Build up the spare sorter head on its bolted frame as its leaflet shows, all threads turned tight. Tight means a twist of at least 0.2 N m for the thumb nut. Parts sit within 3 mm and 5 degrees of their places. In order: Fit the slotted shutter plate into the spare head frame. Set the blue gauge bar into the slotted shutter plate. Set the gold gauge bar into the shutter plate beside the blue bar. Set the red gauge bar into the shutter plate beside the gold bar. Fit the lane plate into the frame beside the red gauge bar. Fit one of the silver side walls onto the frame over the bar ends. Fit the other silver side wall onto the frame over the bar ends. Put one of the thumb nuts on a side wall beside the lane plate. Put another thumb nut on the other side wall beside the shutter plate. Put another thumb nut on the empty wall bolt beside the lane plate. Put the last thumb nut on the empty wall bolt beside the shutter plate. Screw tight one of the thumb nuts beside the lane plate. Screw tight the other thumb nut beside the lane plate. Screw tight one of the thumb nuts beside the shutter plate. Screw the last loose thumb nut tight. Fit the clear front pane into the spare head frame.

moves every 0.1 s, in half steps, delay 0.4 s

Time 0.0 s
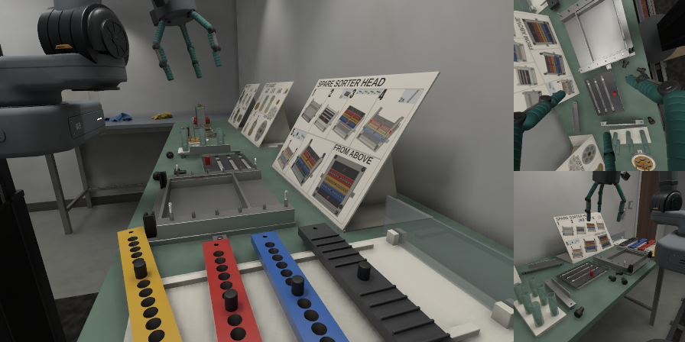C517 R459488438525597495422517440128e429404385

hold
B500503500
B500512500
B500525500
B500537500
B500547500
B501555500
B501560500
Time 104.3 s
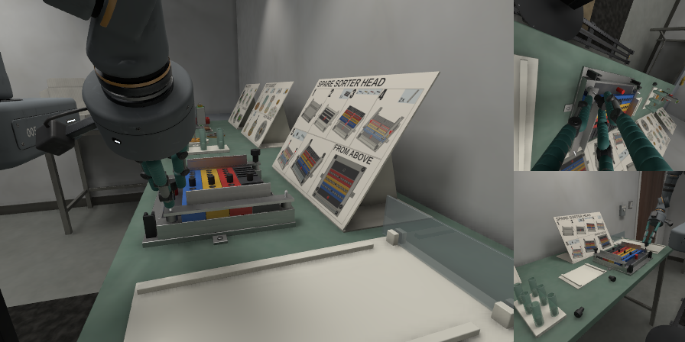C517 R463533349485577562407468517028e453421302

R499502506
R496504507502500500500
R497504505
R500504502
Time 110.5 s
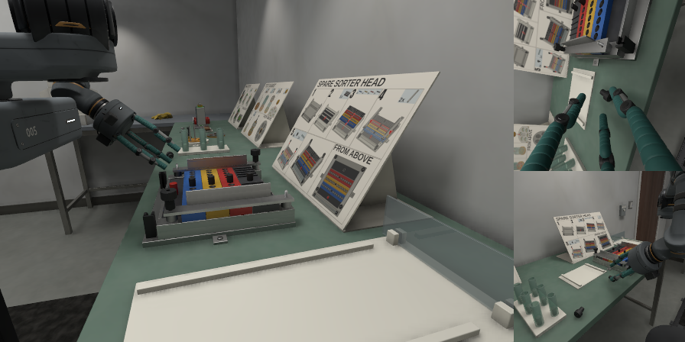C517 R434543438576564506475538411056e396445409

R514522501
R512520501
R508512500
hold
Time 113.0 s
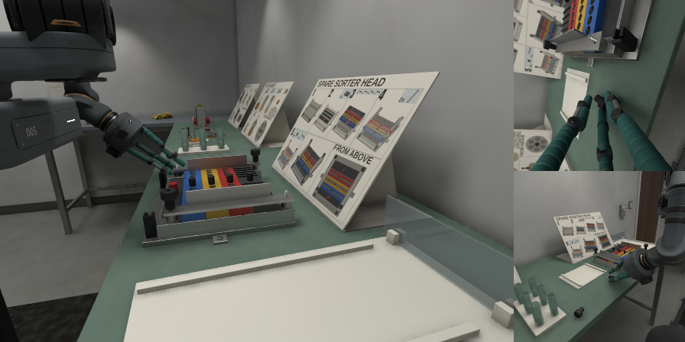C517 R440551437576565507475539411030e398451411

R502424443518528521500
R506424432522536526500
R513428429526540529500
R531446425530546530500
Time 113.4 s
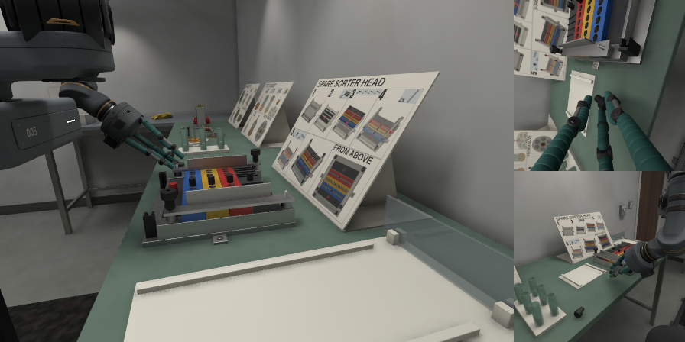C517 R439545436575566507473539412030e400445407

R548466421533552533500e578430402
R561484420535554533500e576442399
R568496422538554532500
R570502423540556530500
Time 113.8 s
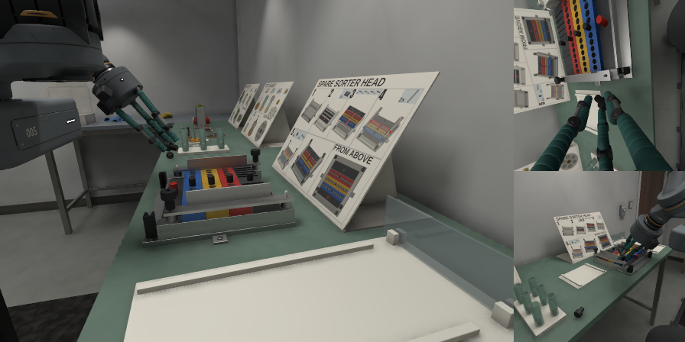C517 R441527421560580503442546433030e412424389

R570500423542556529500
R570498424543556527500
R570498424543556525500
R570500424541556525500
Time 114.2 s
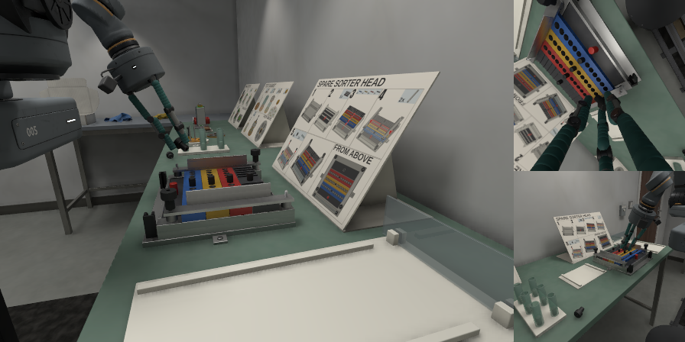C517 R454525404540591507412541476030e427411366

R572500425542554523500
R577500428543552519500
R580502433543550517500
R586508443540544514500
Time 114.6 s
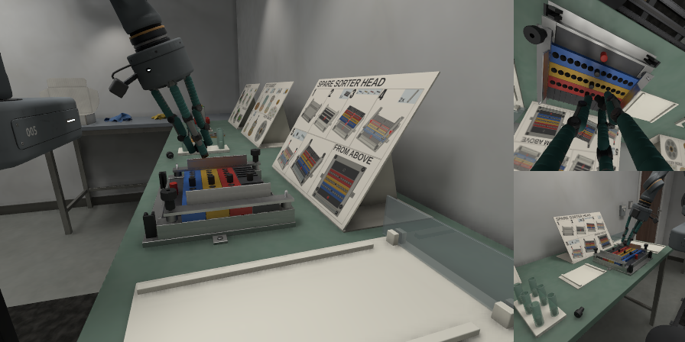C517 R469525387527593523406521527030e435407342

R592514451534538512500e563534454
R597514458531536510500e563538460
R590514462529532507500e561540461
R568522473521522505500e552540472
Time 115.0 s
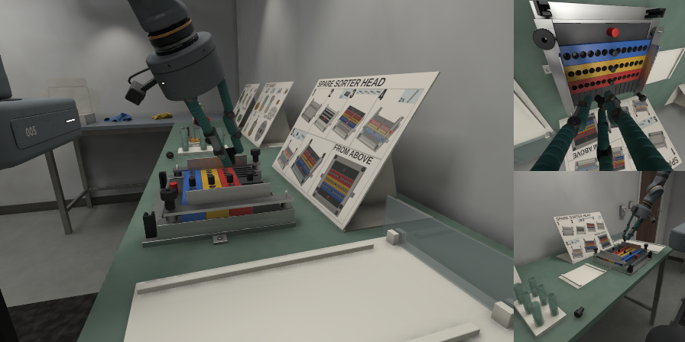C517 R486526372526587542423492564030e442408327

R539530485512512503500e539538485
R517520496504506499500e517524496
Re503504503
hold
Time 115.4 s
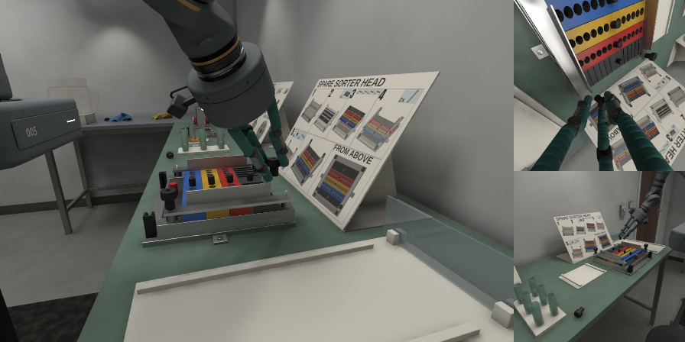C517 R505529363532578554443470577030e457417318

R500500502498500500500
hold
hold
hold
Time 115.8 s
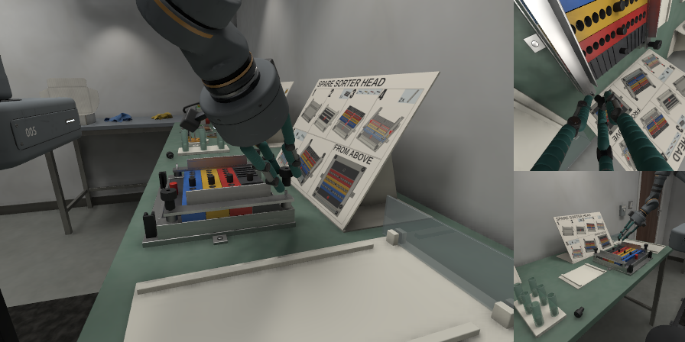C517 R508533362534576556446467578030e462422316

R500506500
R500510500
R500510498
R500510498
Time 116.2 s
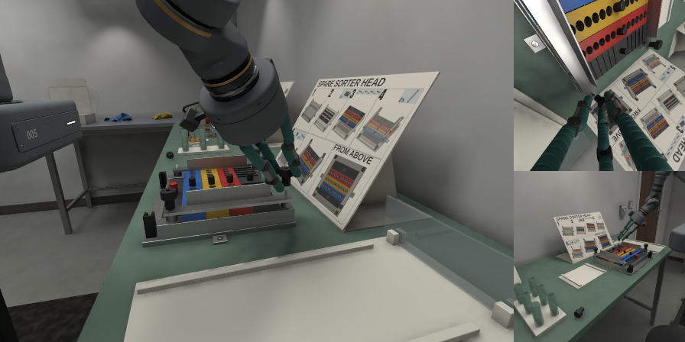C517 R508533362534576555446468578030e462422316

R500508500
R500506500
R500508500
R500512500
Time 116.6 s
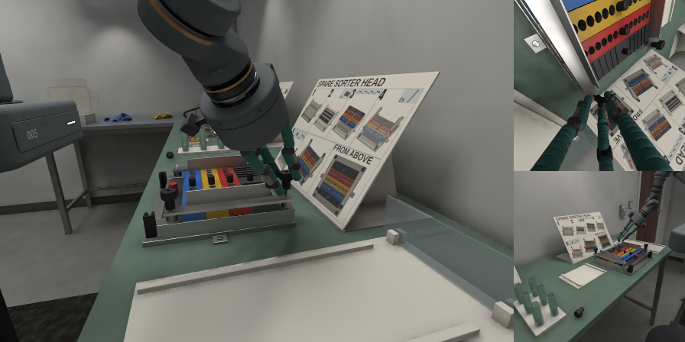C517 R509535362534576555446468578030e463423316

R500512500
R500510500
hold
hold
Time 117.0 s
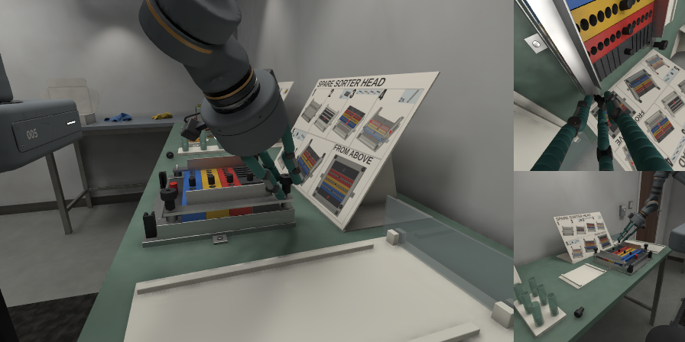C517 R509536362534576555446468578030e464424316

R500504500500500502510
R500504500500500502507
hold
hold
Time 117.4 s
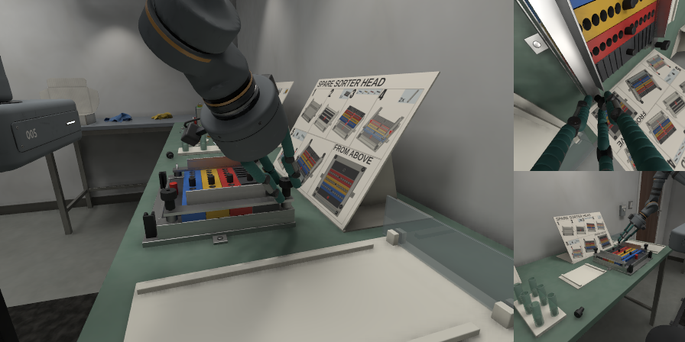C517 R509538362534576555446468578030e465426316

hold
hold
R488476497500500500505
R472452497498500500500
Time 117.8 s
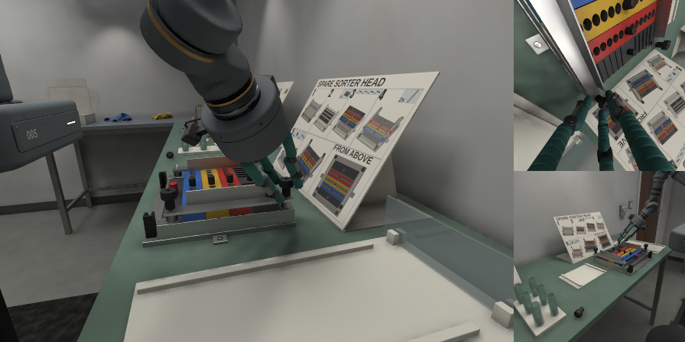C517 R509538361534576555446468578036e465426316

R448448520495500503500
R427458548493500504500
R418468564490500506500
R417472568490500506500e419468538
R417472570492500508500e423474530
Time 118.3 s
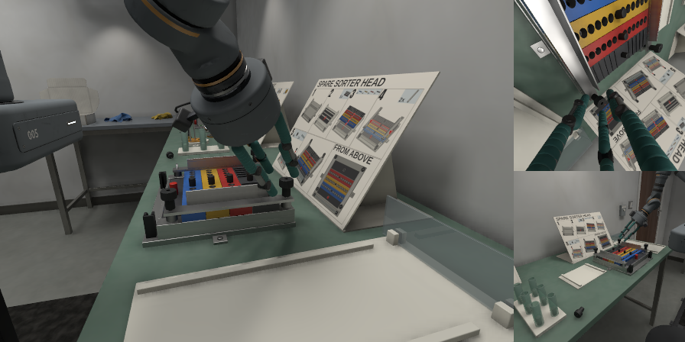C517 R504531361534577554446469578042e461421316

R416472572492498506500
R423484580490498508500
R432490586490498508500
R433496591490498508500
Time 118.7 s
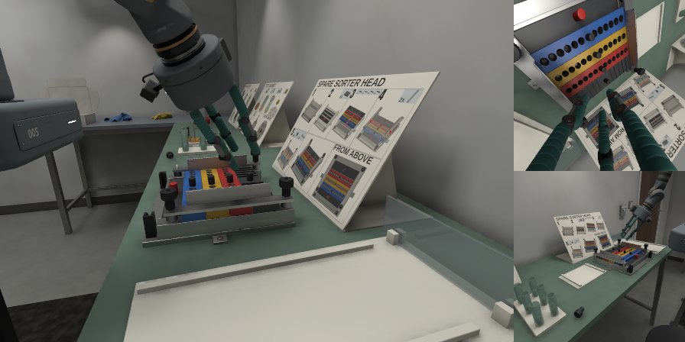C517 R487524375531582548448472581042e444411324

R433500591490500508500
R434502593490500508500
R438502594490498508500e505510571
R440502594490500508500e517504582
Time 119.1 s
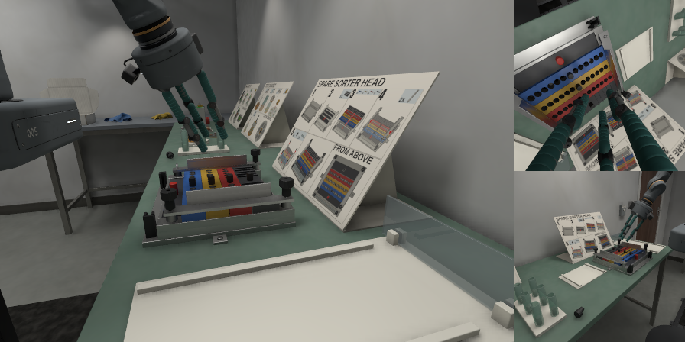C517 R471520393526587542449476582042e433408332

R440502594490500508500e515506588
R437502596490498508500e507516590
R436500593490498506500e499520590
R434500591490500506500e492524591
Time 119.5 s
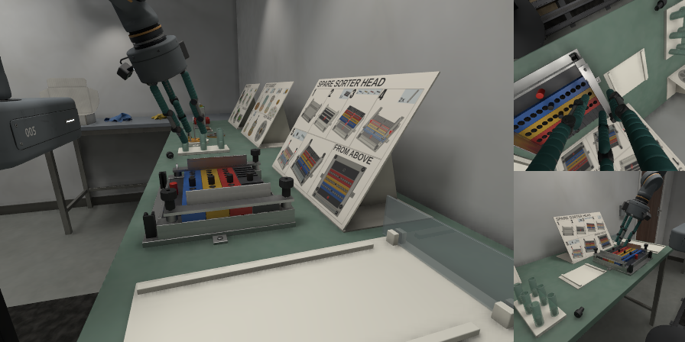C517 R457520413521592534450480584042e431411345

R436500593490500508500e490528592
R436500593490498508500e487532596
R436502593490498506500e483534597
R438504592490500506500e480538598
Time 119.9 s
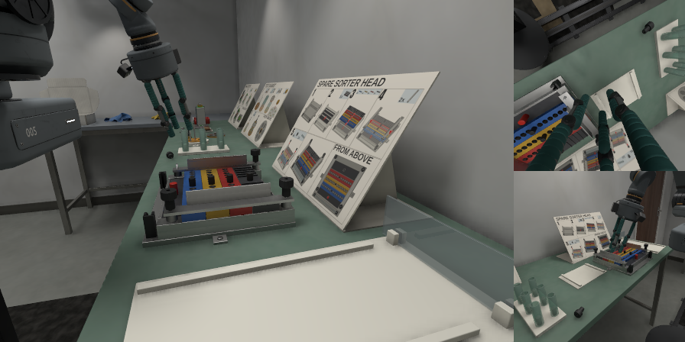C517 R443521433516595526451485586042e433413365

R442508593490500506500e478546600
R450520595490500506500
R458532597490500506500
R468544597492500506500
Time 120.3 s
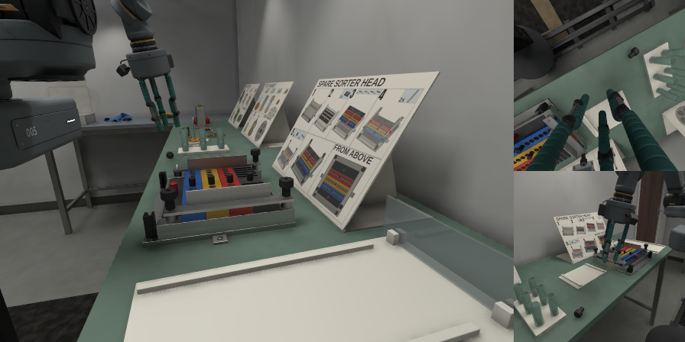C517 R430521453511598517452490587042e430420386

R477554595492500506500
R480558592492500506500
R481558588494498507500
R486554565497498503500
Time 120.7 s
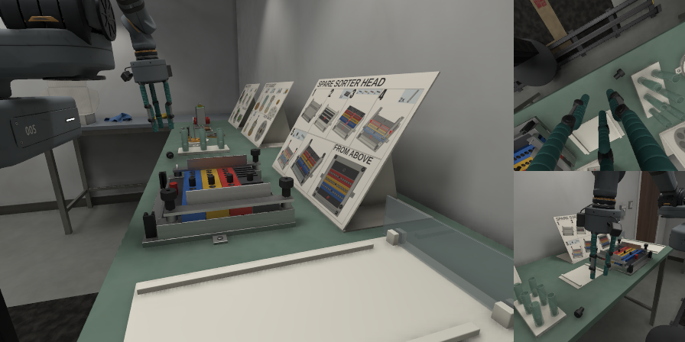C517 R420526474506600508452496588042e426432410

R494546540500500502500
R500524518
R503506505
R502500500
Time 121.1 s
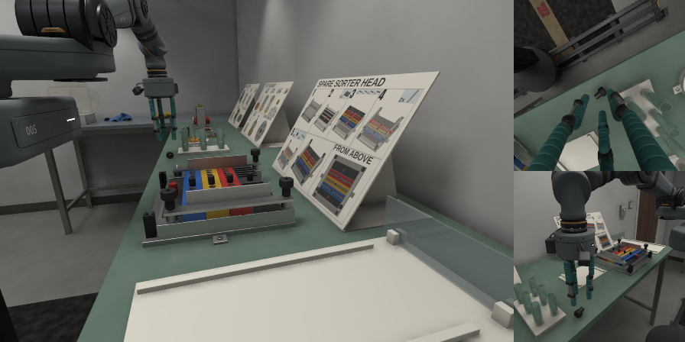C517 R416537491501600501452500588042e421448434

hold
R500504500500500500496
R502518500
R504532499
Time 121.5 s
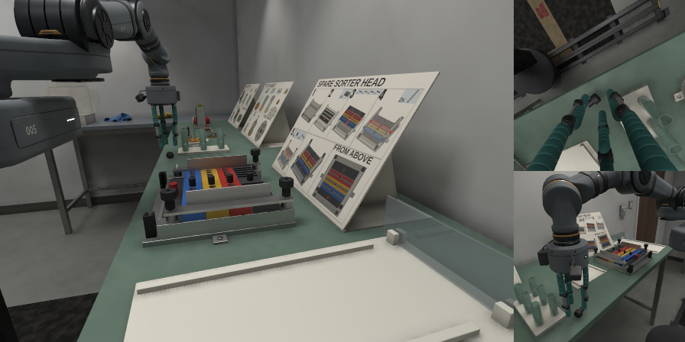C517 R415543496500600500452500588042e420455440

R504536499
R502534500
R500530500
R500526500
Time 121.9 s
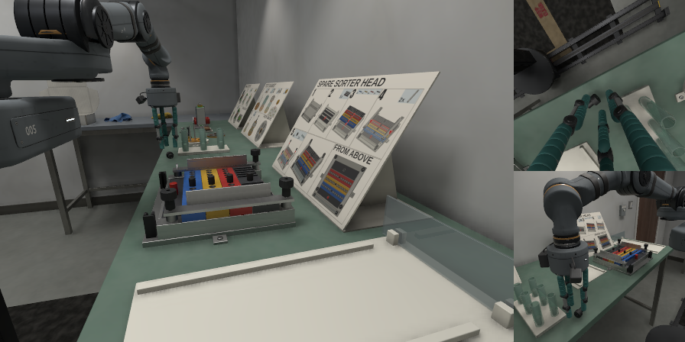C517 R415546496500600500452500588038e420456440

R500514500
R500504500500500500487
R500498500
hold
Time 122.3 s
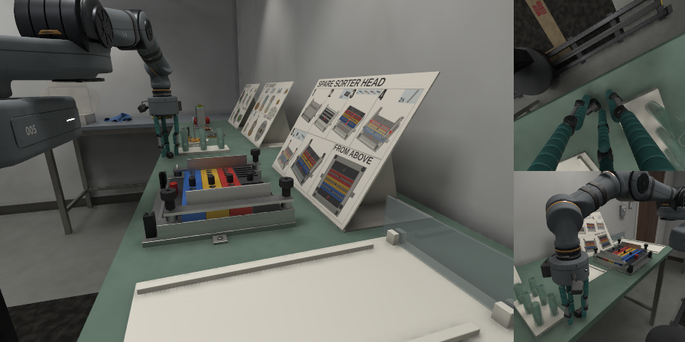C517 R415553496500600500452500588038e420460441

hold
hold
hold
hold
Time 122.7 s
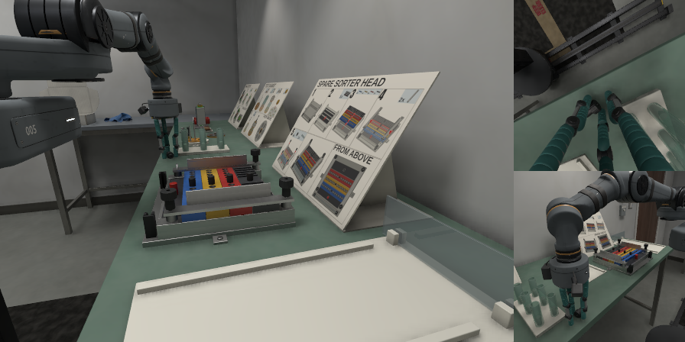C517 R415554496500600500452500588033e420461441

R503472495499490496505
R506448483496476491500
R512454466492454484500
R518476451487432476500
R520486445484422471500
R522486444483420469500
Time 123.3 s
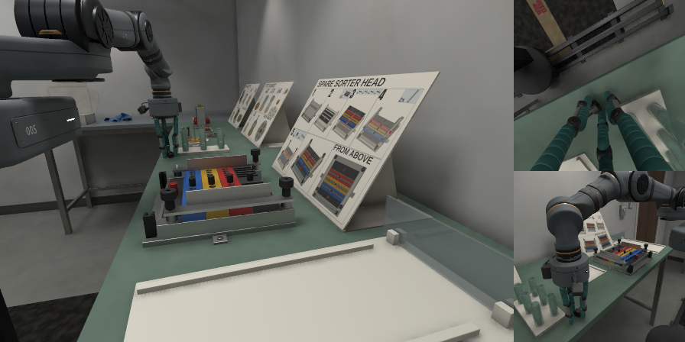C517 R416552496501600500450501586029e420459440

R522486444479422470500e470474470
R523488442474424473500
R522488444468426472500
R522488444464426471500
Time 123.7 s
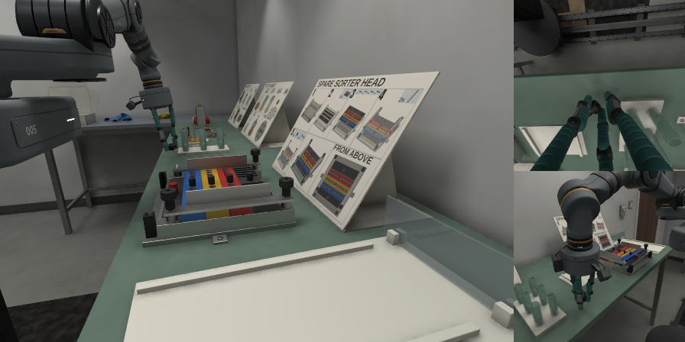C517 R419545487518598497418516555029e416450435

R518488443460428472500
R520486445456430471500
R520486443451434472500
R520488443449438471500
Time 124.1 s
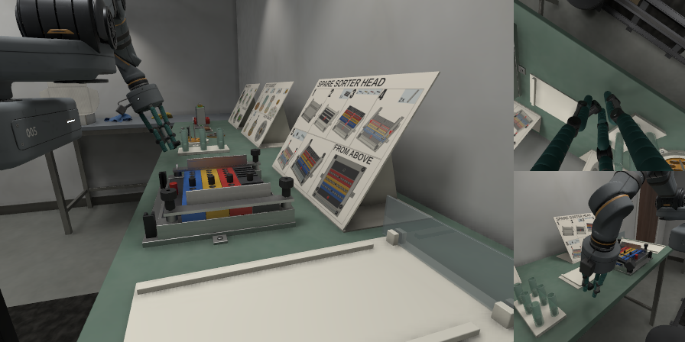C517 R424542474540592497408540497029e410444429

R520488443445440472500
R520486443441442471500
R518486445439446471500
R518486443435448472500
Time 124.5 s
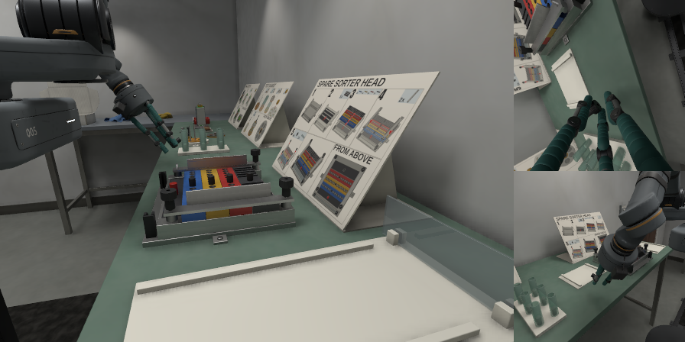C517 R429539462560580496435545439029e402440425

R520486443432454473500
R520486443430458473500
R520486443429462472500
R518486443427466472500
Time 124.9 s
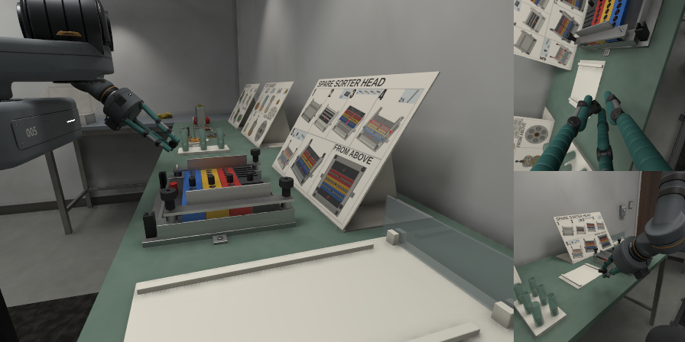C517 R433536450577564496478520404029e393440425

R518486443424470473500
R518484443422474473500e452546503
R518484443422480475500
R518486443422486475500
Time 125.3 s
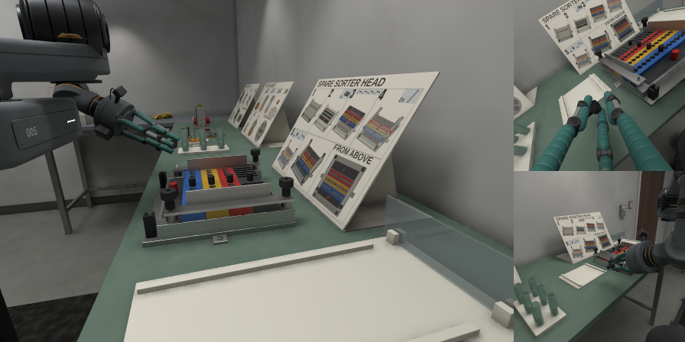C517 R438533437589544495510469406029e383444426

R518486445420488474500
R517488448424488475500
R512504460443492482500
R508518475466496489500
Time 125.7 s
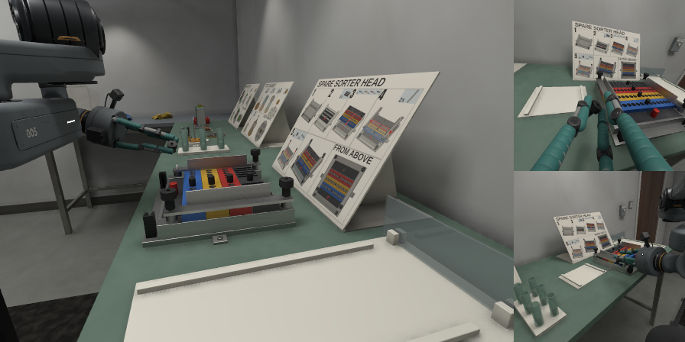C517 R442529425597522495515420442029e372454427

R505518489484500496500
R500508498496502499500
hold
hold
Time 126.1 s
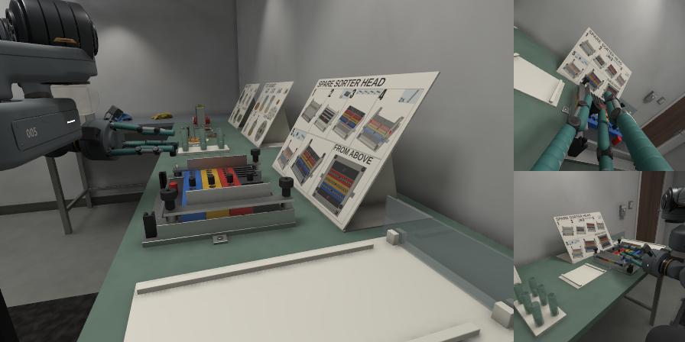C517 R445527415600503497503401489029e361469427

R500500500
hold
R506500499
R510500500500498502500
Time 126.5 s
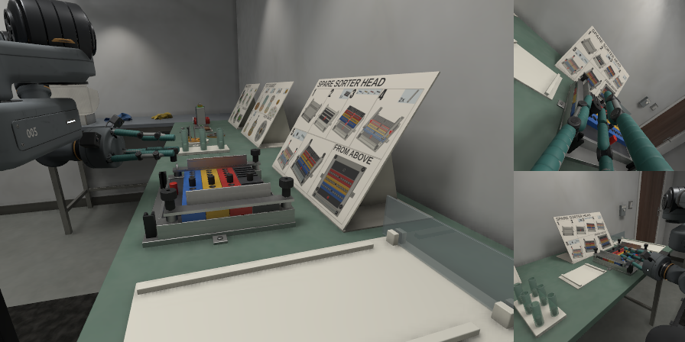C517 R446530413600499497499400500029e359474427

R508502500
R502504499
R500506500
hold
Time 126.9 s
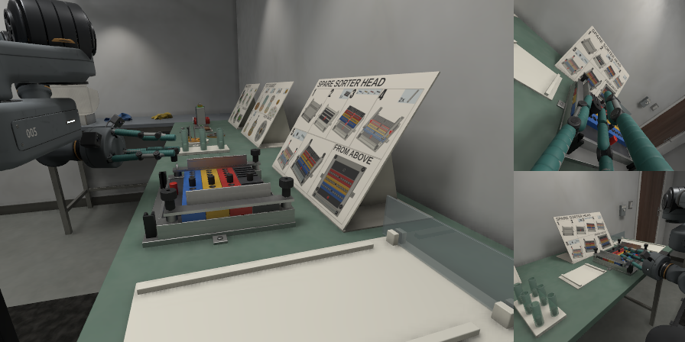C517 R446530413600499497499400500029e360474427

R500504500
R500506500
R500508500
R500510500
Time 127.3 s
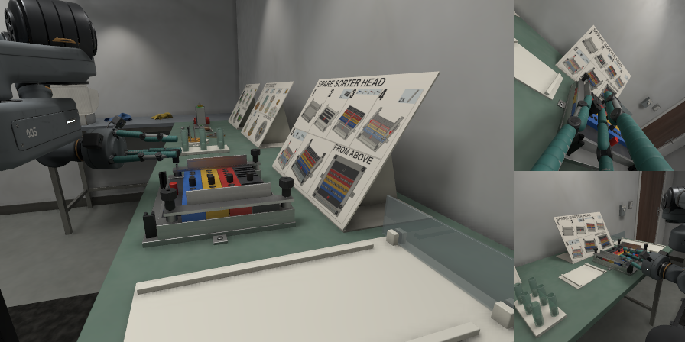C517 R447531413600500498500400500029e360474427

R500512500
R500512500500500500500
R500508500
R500504502
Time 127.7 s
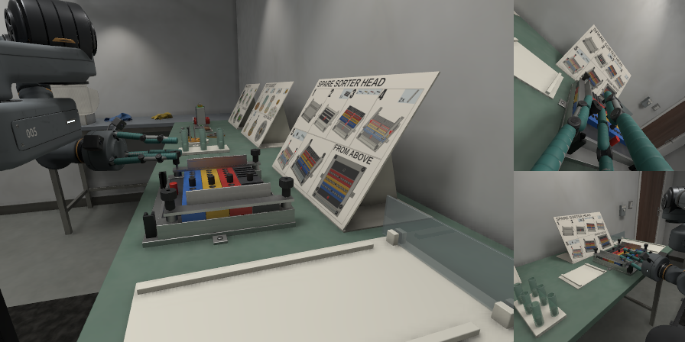C517 R447532413600499498499400500029e360476427

R500502502
hold
hold
R500502502500500500510
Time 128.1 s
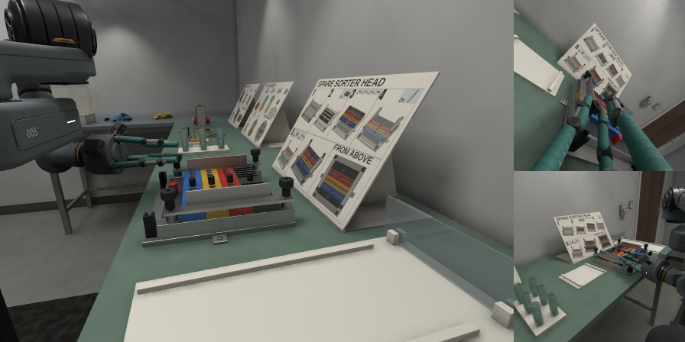C517 R447534413600499498499400500029e360478427

R500502502500500500508
hold
hold
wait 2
R479480501
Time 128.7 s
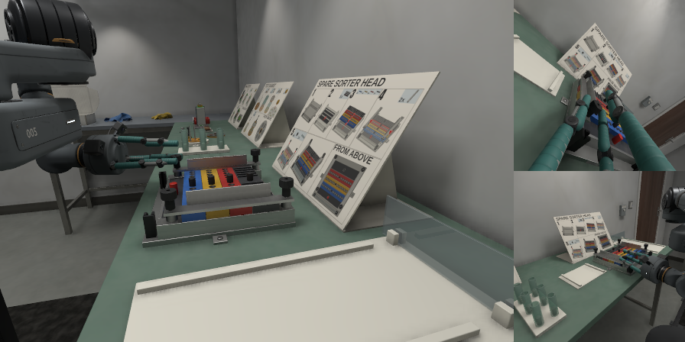C517 R447534413600499498499400500036e360478428

R467460498500504502497
R495454480499524512500
R536462461499548522500
R568482451501564531500
R575498444503570538500
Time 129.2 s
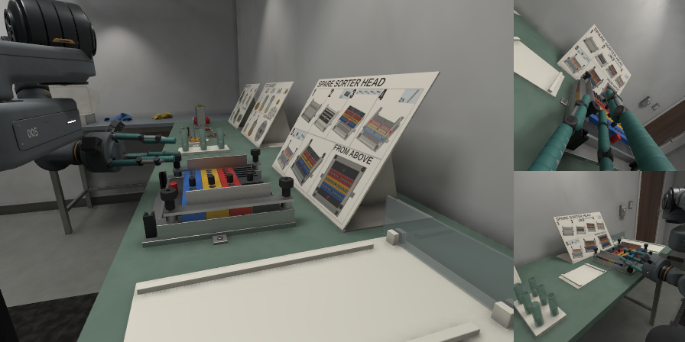C517 R444531413600500497500400500038e359477427

R572504441509570539500
R572504441515568541500
R574506442521566540500
R574506442529564540500
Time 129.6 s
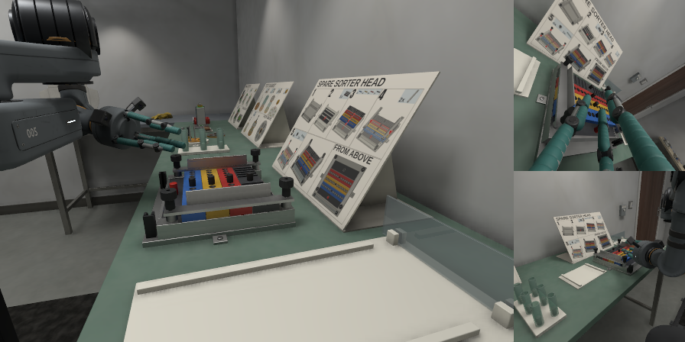C517 R450525406593515467515401498035e378455436

R574504442536560538500
R577504445543558533500
R579504445549556526500
R583504446555554518500
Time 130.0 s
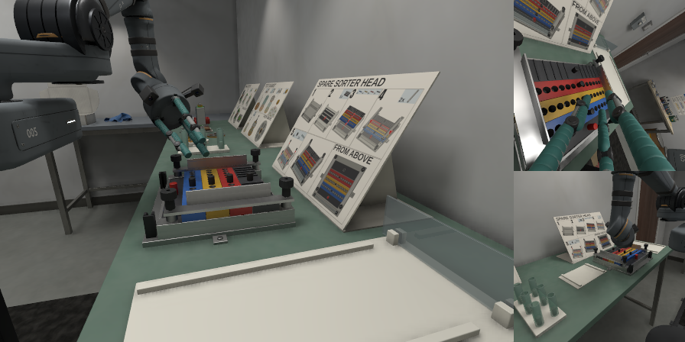C517 R468526392549550428541414468035e425435432

R583504446560550508500
R585502449560548498500
R587502449559546488500
R586504453555542478500
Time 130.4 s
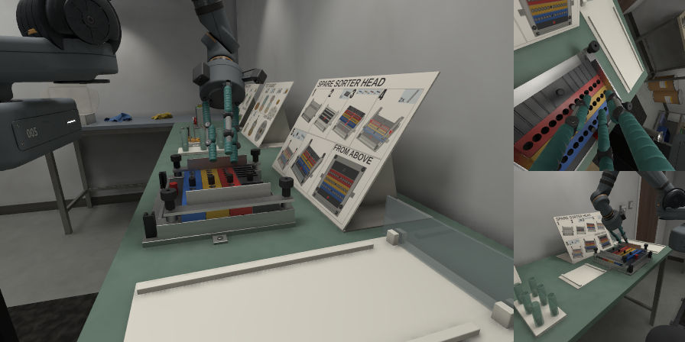C517 R484528380502580440534443425035e460421402

R567508463541532477500
R543512477525520483500
R518510494513510491500
R506506501
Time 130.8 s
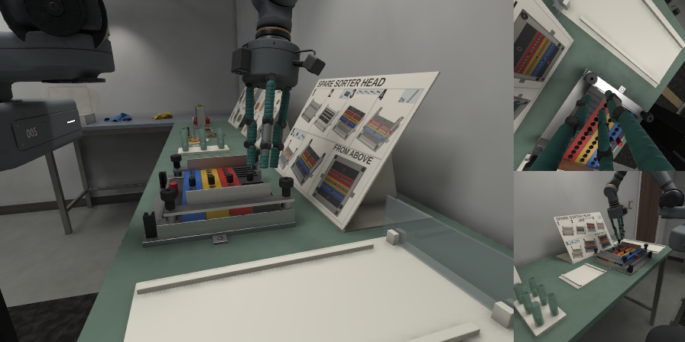C517 R503528369491598483500483401035e472414368

hold
R498500500
R498502500500498500497
R496510501
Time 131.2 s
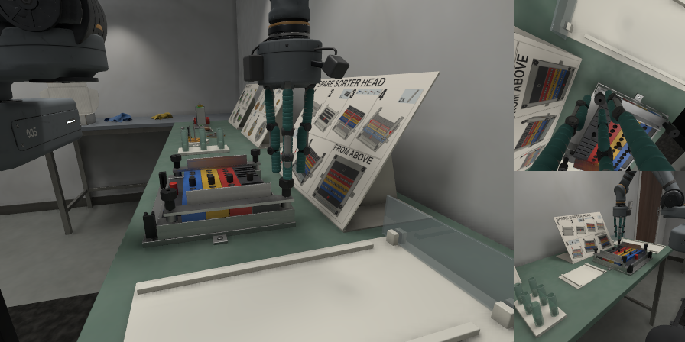C517 R511530364500600500486501401035e474412354

R495518503500508500480
R497516503500548500500
R498508501500590502500
R498502500500608500500
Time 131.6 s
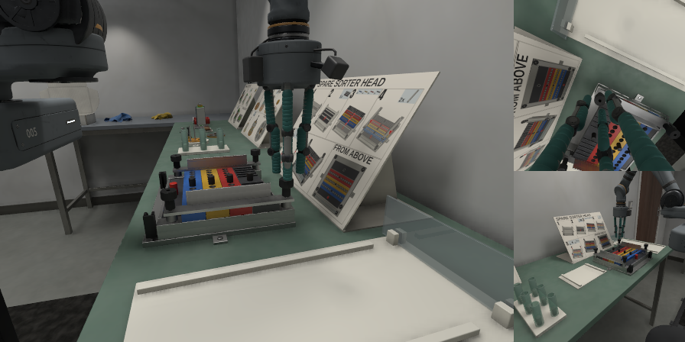C517 R511531364501600501487501401032e474412353

R498502500502614500500
R498502500502616500500
R498502500501614502500
R498502500501612502500
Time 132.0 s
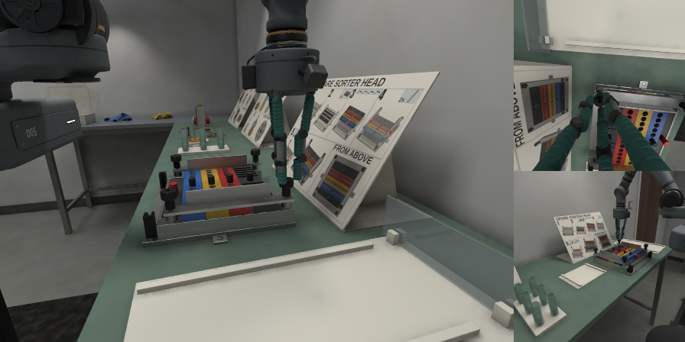C517 R511533364500600500454500411023e475413355

R498502500502614500500
R498502500500614500500
R498502500502614500500
R498502500502614500500
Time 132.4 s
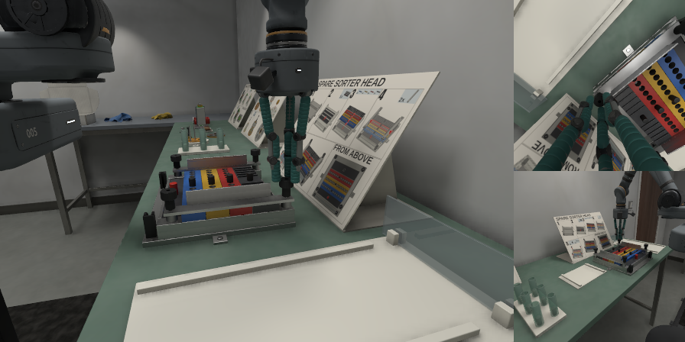C517 R511533364501600500403501477023e475413357

R498502500502614500500
R498502500502614500500
R498502500502614500500
R498502500501614502500
